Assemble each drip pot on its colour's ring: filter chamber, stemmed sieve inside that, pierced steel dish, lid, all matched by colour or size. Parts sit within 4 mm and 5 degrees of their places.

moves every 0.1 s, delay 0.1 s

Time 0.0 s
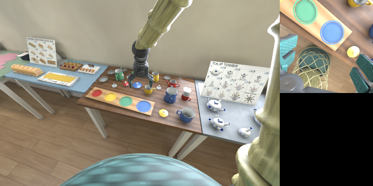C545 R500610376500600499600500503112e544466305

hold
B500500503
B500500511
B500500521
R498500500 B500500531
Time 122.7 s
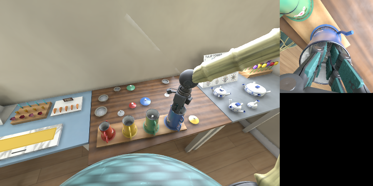C545 R555632345500600500568500573011e627490299

hold
R499500500500500500510
R499500500500500500504
hold
hold
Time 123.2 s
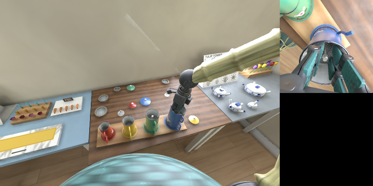C545 R555632345500600500568500573016e627490299

hold
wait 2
R500496500
R500492500
R499482500
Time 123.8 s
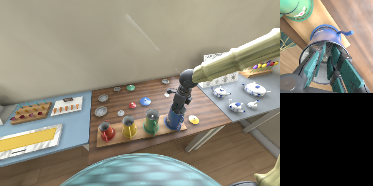C545 R555630345500600500568500573015e628489298

R499474501500500500529e510496481
R500472505501499501500e515499479
R502476512503498503500
R503485523505497506500
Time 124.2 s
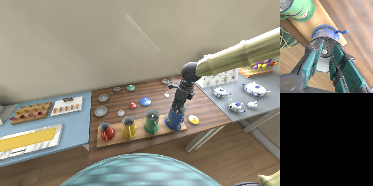C545 R555620347499600502567500574043e634488289

R504495533507496509500
R505504542509496511500e528530501
R506510547510495512500e530537506
R506519548510495513500e528541510
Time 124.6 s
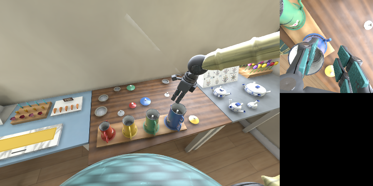C545 R557618363484598513563500578044e645500289

R506526546510495513500e524544513
R506530544510495512500e522546515
R505531542509495512500e520548515
R505533541509495512500e517549516
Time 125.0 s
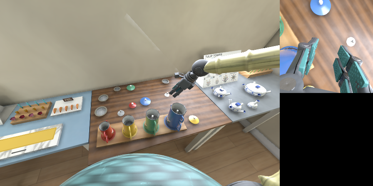C545 R560630382465591523556501583044e654520296

R505534540509496512500e511541516
R504531537508496512500e505536517
R503528535507496511500e505539516
R504526532506497510500e506540513
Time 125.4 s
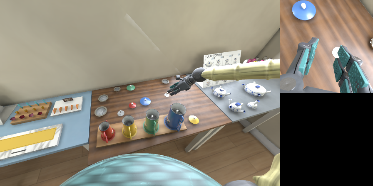C545 R562643400448580529550501587044e658538303

R504524528506498509500e505539511
R502517520505498506500e503530508
R501509511503499503500e501515504
R500503504501500502500e500506502
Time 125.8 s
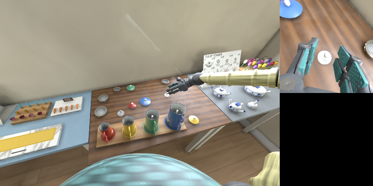C545 R563652410438572532546500589044e659550307

hold
hold
hold
R498500500500500500484
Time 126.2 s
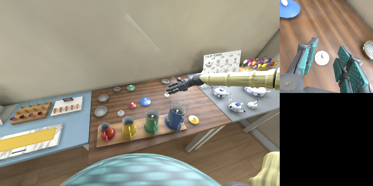C545 R564653411437571533547500588044e659551307

R494501501
R491504503
R488509506
R487512506
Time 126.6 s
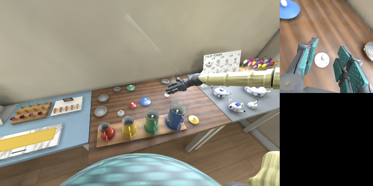C545 R561654412437571533547500588044e657551311

R491509504
R497505501
R499501500501500500500
hold
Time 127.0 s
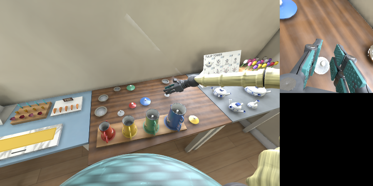C545 R558658414437571533547500589028e655553313

hold
R500500499500500500480
hold
hold
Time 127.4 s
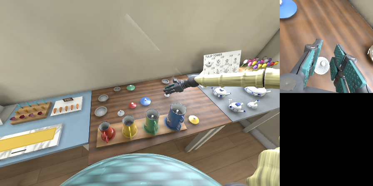C545 R558658414437570533546500589018e655553313

hold
hold
R499499500500500499496
R499499500500500499504
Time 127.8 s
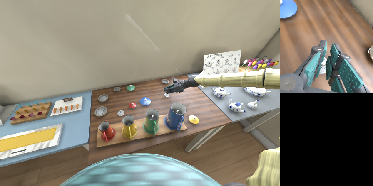C545 R558658414438571533546500589011e655552313

R499500500500500500500
hold
hold
hold
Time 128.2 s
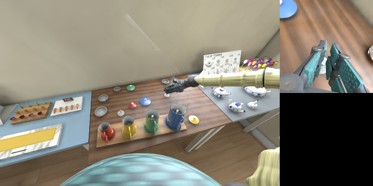C545 R558658414437571533546500589011e655553313

hold
R499498500
R498495499
R494488495500499500500
R489482491500497500500
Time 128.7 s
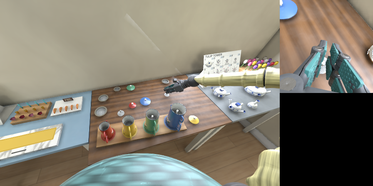C545 R557655413437571533546500589011e655551313

R480477483500494500500
R472474477500492500500
R466473472500491500500
R463474470500490500500
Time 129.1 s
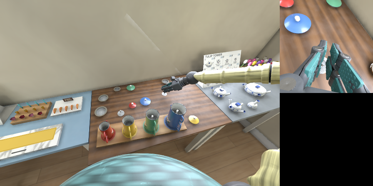C545 R546644403434571526536499593011e654543312

R463475469499489500500
R463475469499489500500
R463474470500490500500
R463474470500490500500
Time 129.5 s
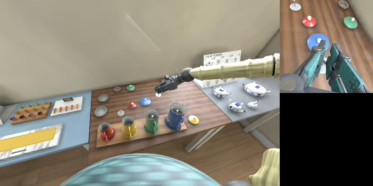C545 R530633390431571516521499598011e650535313

R462474469499489500500
R462475469499489501500
R462477469500489501500e489492508
R462481469500489500500e488492510
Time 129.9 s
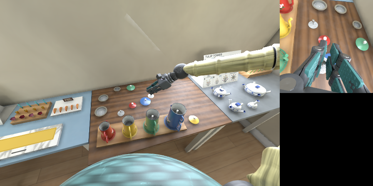C545 R513622376430571504505499600011e644528316

R460487467500489500500e483493515
R459492467500489501500e480495518
R460497467499489501500
R460499466499489500500
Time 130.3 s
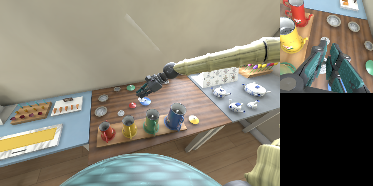C545 R496619362430571492489500599011e635525324

R460500466500489501500
R459500466500489501500
R460500466500489500500
R460500467500488500500
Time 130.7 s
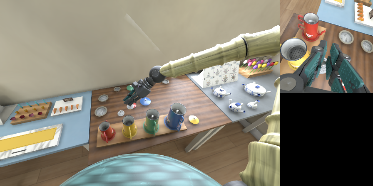C545 R478619347432571481472500596011e620522334

R460500467500489501500
R460501467499489501500
R462503468499489500500
R464505470500490500500
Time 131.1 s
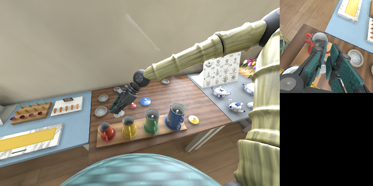C545 R460619332437571469455500590011e602522344

R470508475500492501500
R478510482500494501500
R488507490
R495503495500499500500
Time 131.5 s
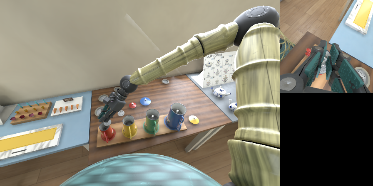C545 R450623324440571463447500585011e590525350

R498501498
hold
R500500500
hold
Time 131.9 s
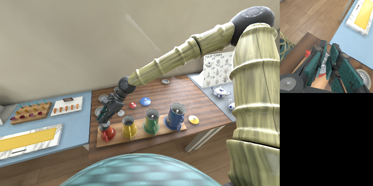C545 R449623324440571463447500585011e589525350

hold
R497500498
R494501497
R491503495
R490505494
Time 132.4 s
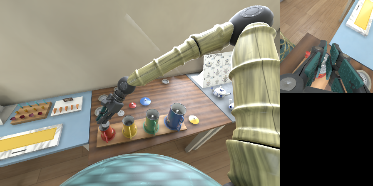C545 R448624323440571463447500585011e586524351

R493508496
R498510499
R500513500
R500515500
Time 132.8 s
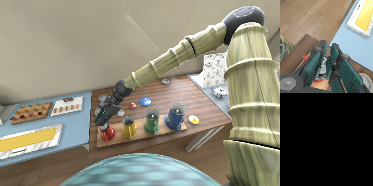C545 R445627321440571463447500585011e583526353

R500516500
R500516500
R500514500
R500511500
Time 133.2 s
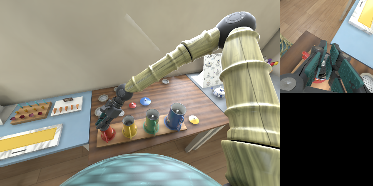C545 R445635321440571463447500585011e580530355

R500508500
R500506500
R500504500
hold
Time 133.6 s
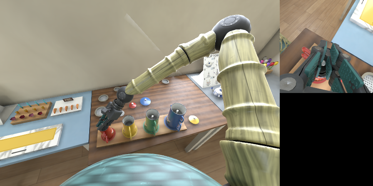C545 R446638322440571463447500585011e580531355

hold
hold
R498502498500500500510
R499502498500500500504
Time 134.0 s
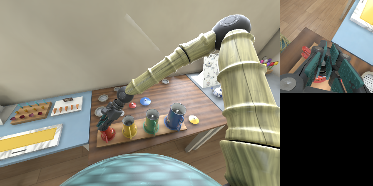C545 R446638322440571463447500585013e579530355

hold
R499501500
hold
hold
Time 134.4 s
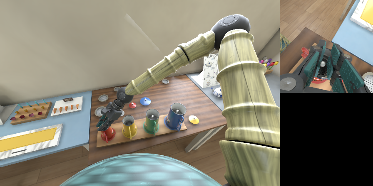C545 R445638321440571463447500585015e579530355

hold
hold
R500496500
R500491500
R500484500
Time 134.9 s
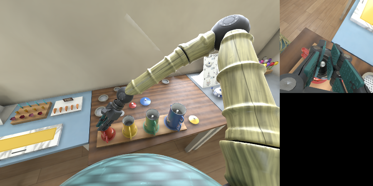C545 R445637321440571463447500585015e580529355

R500480501500499500529
R503484506
R505491513
R510497523
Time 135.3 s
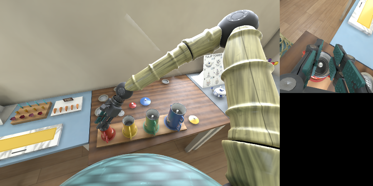C545 R447630324440571463446500584042e584528353

R514501532
R518507540
R519513545e528533502
R519520545e522536503
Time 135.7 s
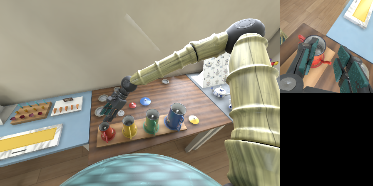C545 R453632339440571462446500584044e596539353

R518526543e517532503
R517530540500501500500e512531503
R516531537e508529503
R514528532500500500500
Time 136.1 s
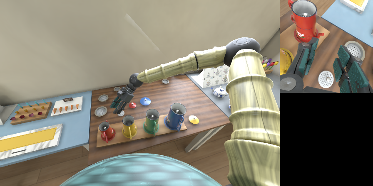C545 R462643358440571462447500585044e602553355

R510522525
R506514515
R502506507
R500501502
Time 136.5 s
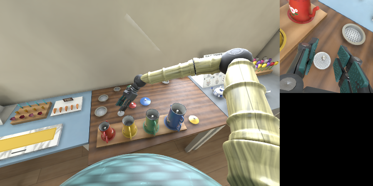C545 R466652367440570462446500584044e603559355

hold
R500500500
hold
R499500499500500500484
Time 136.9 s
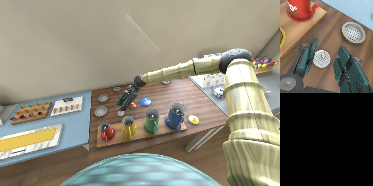C545 R466652367440571462447500585044e603559355

R496501498
R493504496
R491508493500501500500
R490510492
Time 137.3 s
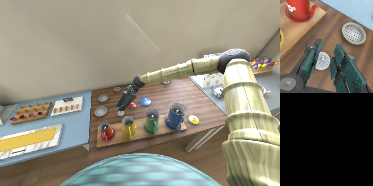C545 R463654366440570462447500585028e601560356

R493508495
R497505498
hold
R500500500
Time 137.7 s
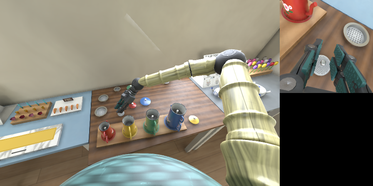C545 R461656364440570463447500585028e599561357

R500500500500500500480
hold
hold
hold
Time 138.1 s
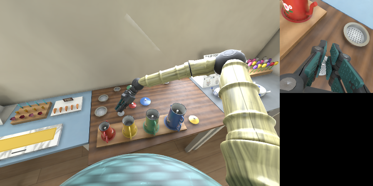C545 R461656364440570463447500585011e599561357

hold
R499499500500500500497
R499499500500500500497
R500500500500500500497
R500500500500500500497
R500499500500500500497
R500497500500500500497
R500494499500500500497
R500485499501500500497
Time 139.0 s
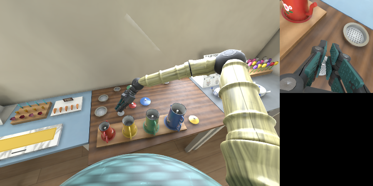C545 R461656364440570463447500585011e599560357

R500475499501500500497
R502466497500500499497
R505461493
R510459485
